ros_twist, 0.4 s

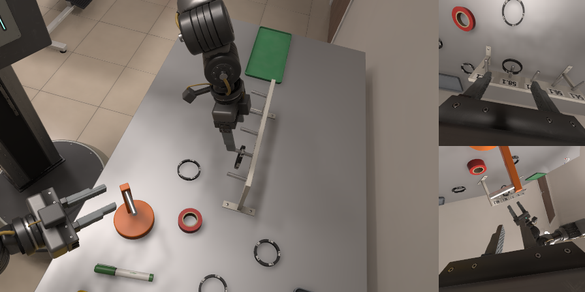R 617 -43 216, 24 96 -16, -96 26 14, 32. L 693 285 192, 26 12 -96, -41 91 0, 84. Camera 916 -157 813, -29 50 -81, 77 63 11

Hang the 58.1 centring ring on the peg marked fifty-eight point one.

right_twist: {linear: {x: 0.000, y: 0.000, z: 0.000}, angular: {x: 0.00, y: 0.00, z: 0.00}}
right_gripper: {position: 0.032}
left_twist: {linear: {x: -0.011, y: -0.005, z: 0.037}, angular: {x: 0.00, y: 0.00, z: 0.00}}
left_gripper: {position: 0.084}
